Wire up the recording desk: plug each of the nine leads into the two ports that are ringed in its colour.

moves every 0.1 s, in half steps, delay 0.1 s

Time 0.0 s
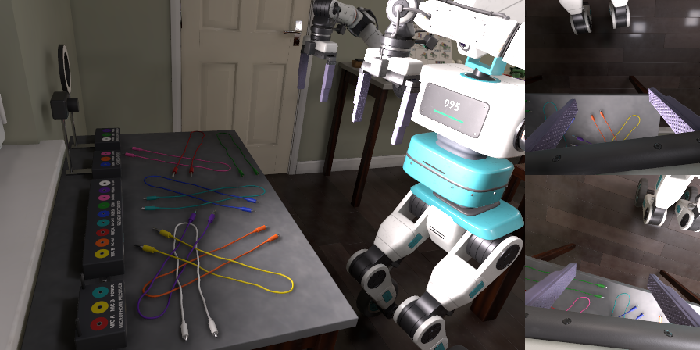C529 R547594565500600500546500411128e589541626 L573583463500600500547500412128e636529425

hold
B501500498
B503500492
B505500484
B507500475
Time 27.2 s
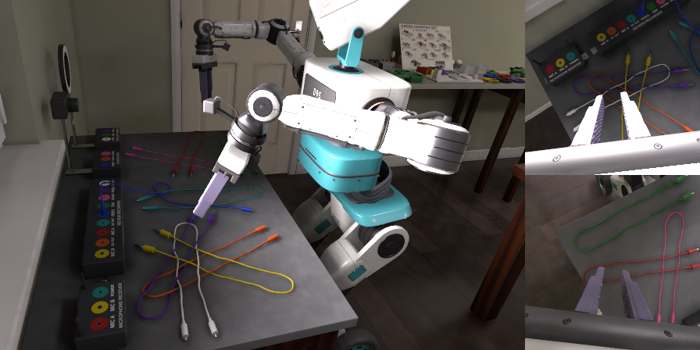C529 R455626614510598483463488408030e517562657 L479617417458591504510500599031e581563401

R532536495489556476500
R531538486490556474500
R530538478489556470500
R531538469490556467500e504560511
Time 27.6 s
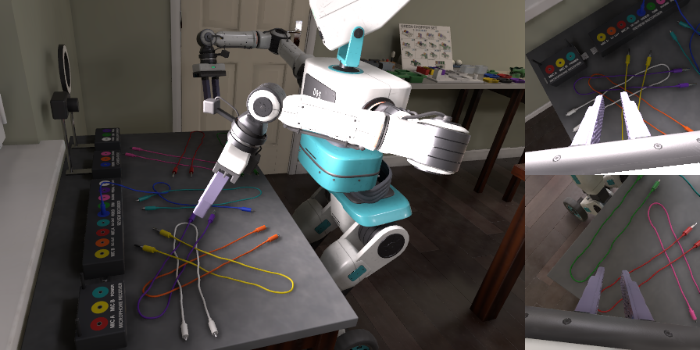C529 R462635612519593469426493433030e519573660 L479617417458591504510500599031e581563401

R529538457489556464500e503568509
R527538445489554459500
R523534434490552457500e488570496
R518530421489550453500e483558489
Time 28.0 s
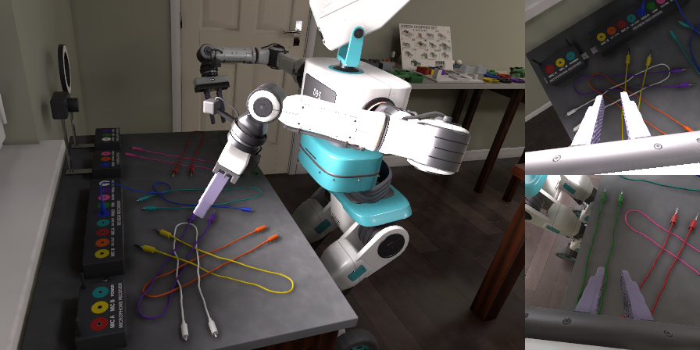C529 R468643600529582451406515469030e518589661 L479617417458591504510500599031e581563401

R510522407490546450500e473566480
R508518395491542448500e463574469
R506508383495538446500e456566461
R507498374498532443500e448556451
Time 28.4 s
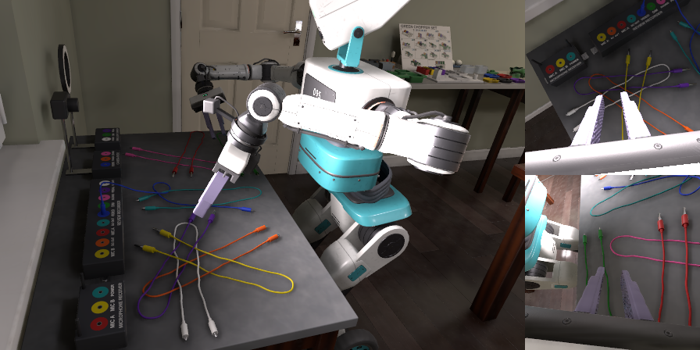C529 R471647577541565436414551497030e510604654 L479617417458591504510500599031e581563401

R507488368503526444500e440548441
R512482364509520443500e437538434
R519476365514516446500e435524428
R526470369522512449500e436510424
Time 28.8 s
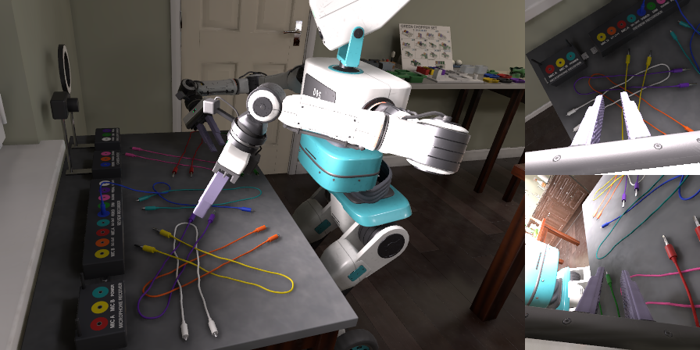C529 R474643547555548432444582513030e496613639 L479617417458591504510500599031e581563401

R533468377530508453500e437498421
R539468386535504457500e437484417
R544468394539504462500e443476414
R546472404544504469500e449464414
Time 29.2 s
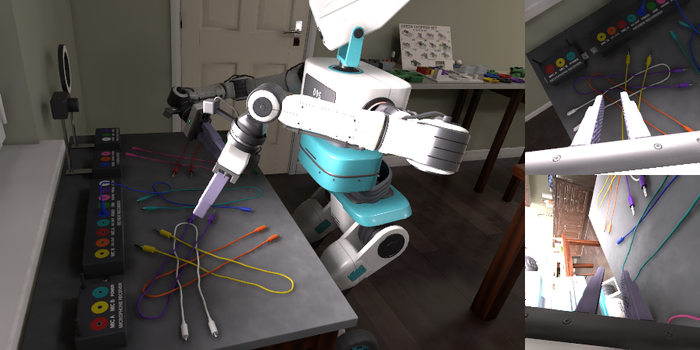C529 R482636521568545442474589538030e482610619 L479617417458591504510500599031e581563401

R547478414546504475500e454452415
R547484425550506479500e464450420
R545488437552508485500e472446423
R540494447550510492500e478438429 L500500500
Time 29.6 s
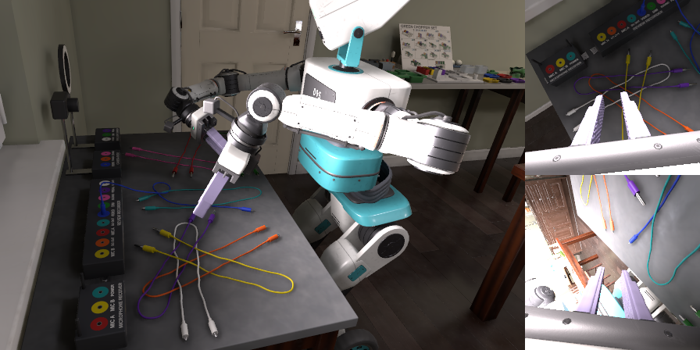C529 R493632504574552458490571570030e473599600 L479617417458591504510500599031e581563401

R537500455550512497500e485440431
R531504463549514501500e492438439
R525506469546516504500e496442444
R517506477543516506500e503446450
